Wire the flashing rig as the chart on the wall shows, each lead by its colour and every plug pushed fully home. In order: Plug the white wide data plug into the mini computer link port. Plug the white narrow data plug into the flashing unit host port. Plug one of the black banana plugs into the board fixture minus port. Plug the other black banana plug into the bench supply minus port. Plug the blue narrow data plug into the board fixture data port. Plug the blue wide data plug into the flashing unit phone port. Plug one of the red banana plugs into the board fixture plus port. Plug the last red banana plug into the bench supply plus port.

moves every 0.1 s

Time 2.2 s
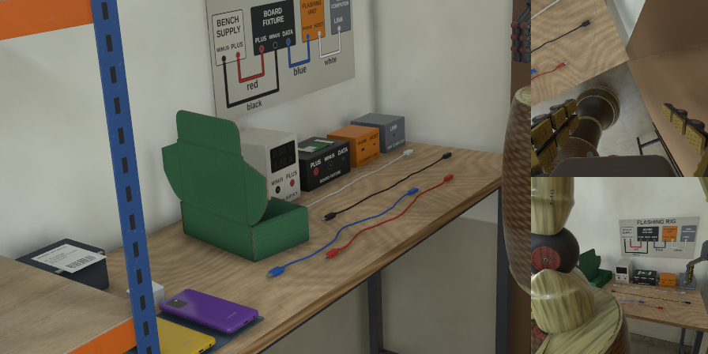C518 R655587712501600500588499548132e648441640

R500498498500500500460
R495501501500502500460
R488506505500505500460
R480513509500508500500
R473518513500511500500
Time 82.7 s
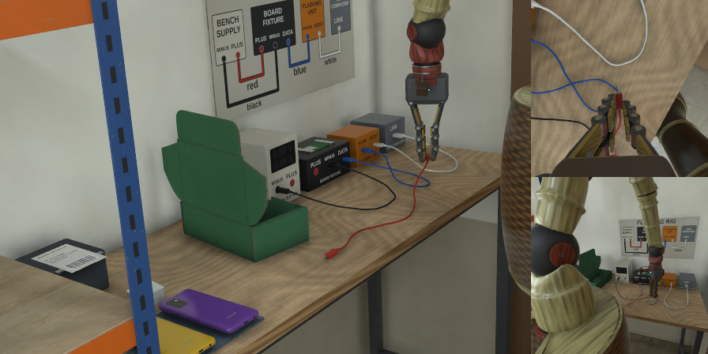C518 R584634699501600500597499478010e605471657

R470497496500481501500
R470497495500481501500
R469498495500481501500
R469499496500481501500
R470499496500481500500
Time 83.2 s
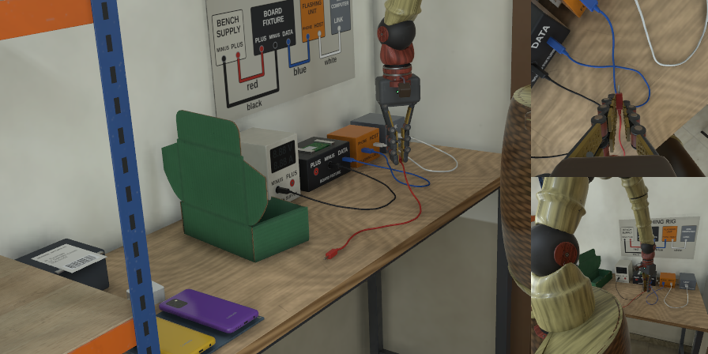C518 R567634698500600500599500512010e596473654

R470498496500481500500
R470498496500481501500
R470497496500481501500
R470499496500481501500
R470499496500482501500
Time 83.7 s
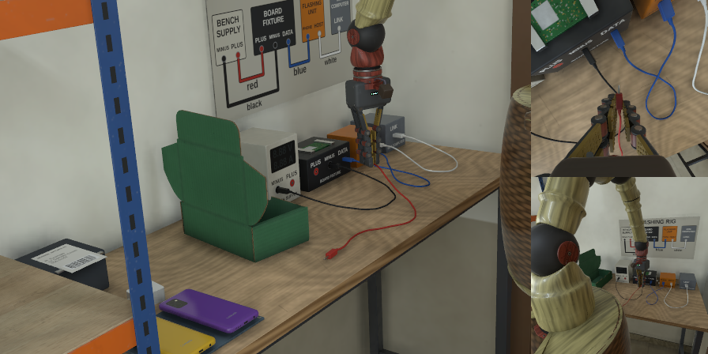C518 R551634696501600500590499545010e587476652

R470499496500482501500
R470500496500481501500
R471501496500481501500
R474504496500483501500
R479505497500486501500
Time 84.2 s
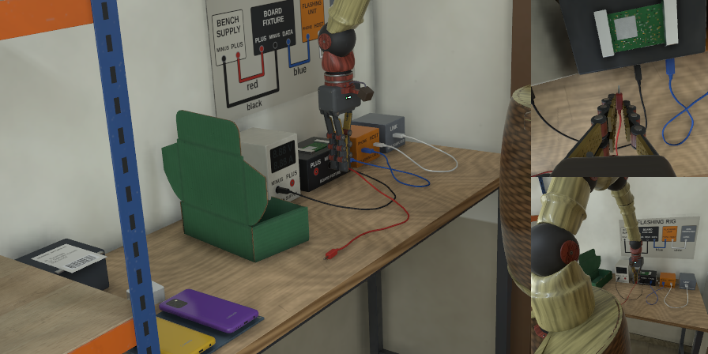C518 R535635695500600500570500571010e578481650

R488507498500489500500
R496508499500492500500
R500504500500496501500
R501501499
hold
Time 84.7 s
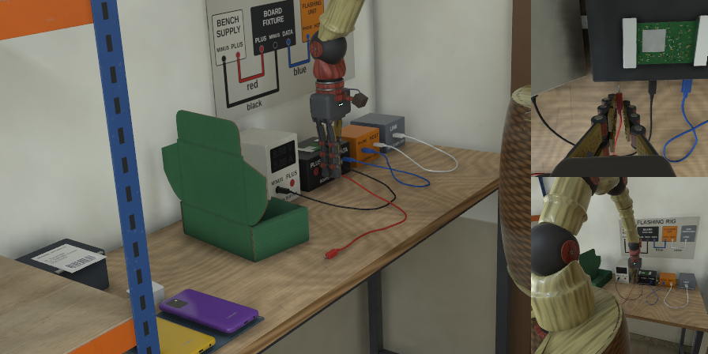C518 R531639695500600500561500579010e576485650

hold
hold
R501498500
R500497501500499500500
R499497501
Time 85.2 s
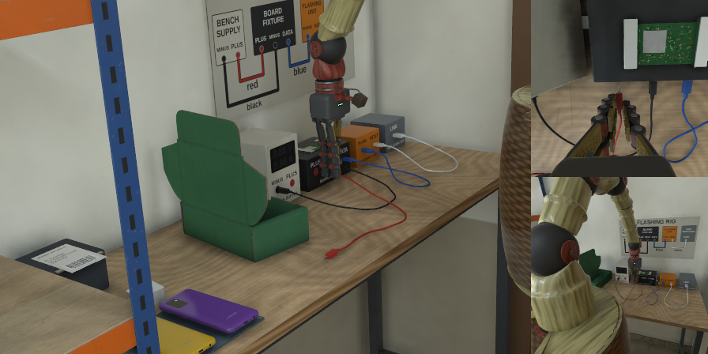C518 R531639695500600500561500579010e576485650

R498498502500499500500
R497498502
R496498503
R496497503
R497498503
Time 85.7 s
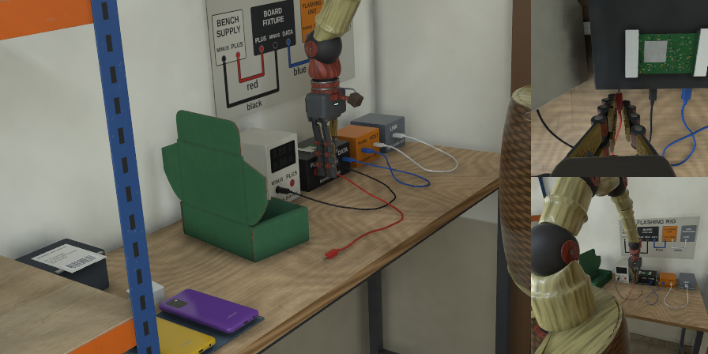C518 R529639697500600500560500580010e575486651

R497498503
R496498503
R495497504
R495496504
R494495505
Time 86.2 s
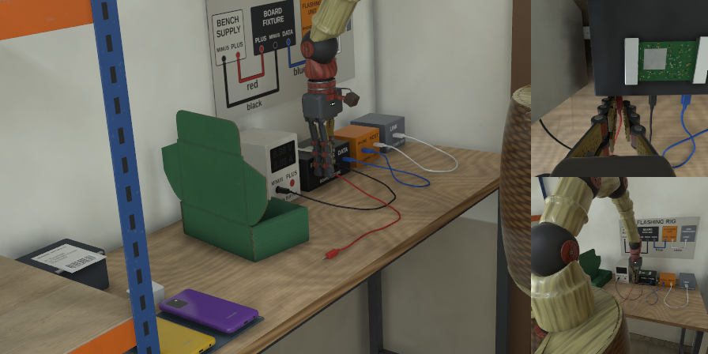C518 R527639698501600499560500580010e574488651

R494495505
R493494506
R492493507
R491493507
R491493507
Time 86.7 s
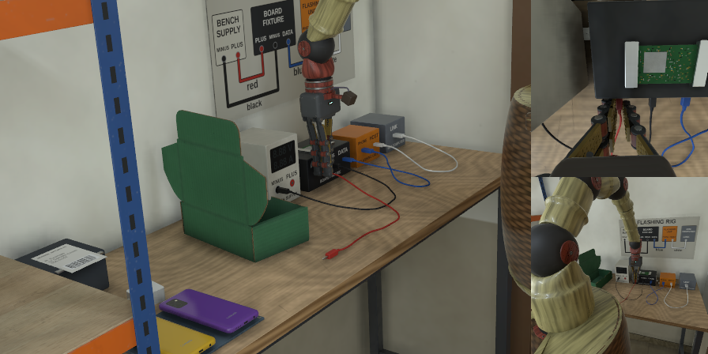C518 R527639698503600498560500580010e573489652

hold
R495494504
R497494503
R498495502
R499496501
